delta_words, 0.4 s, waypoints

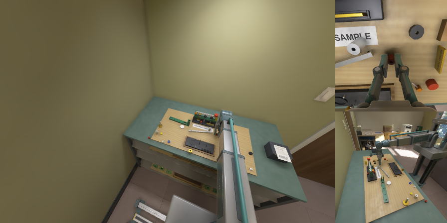R 425 804 574, 1 100 0, 93 -1 -37, 14. Base. Camera 844, 0 69 73, 100 0 0

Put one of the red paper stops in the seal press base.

R left 131 up 35 near 45 tipaway 0 close 14 B500500500
